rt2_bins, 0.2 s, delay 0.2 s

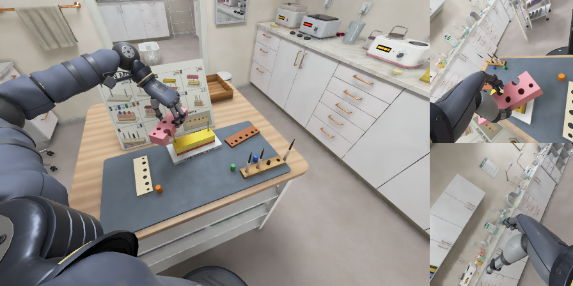R 375 -474 523, 98 -20 0, -20 -97 -11, 96, tips 15 -12 123, 21 106 124, 4 106 125, -13 107 122, -28 104 102. L 470 368 190, 0 0 -100, -9 100 0, 48, tips 15 -15 125, 23 -78 125, 7 -78 125, -10 -43 56, -22 -42 51. Base. Head 25 47. Camera 123 34 559, 62 29 -73, 42 -91 0

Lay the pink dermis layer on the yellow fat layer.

0 128 128 128 128 128 128 0 128 128 128 128 128 128 128 128 128 128 128 128 128 128 128 138 121 129 128 128 98 167 128 128 128 128 128 128 128 128 128 128 128 128 128 128 128 128 128 128 128 128
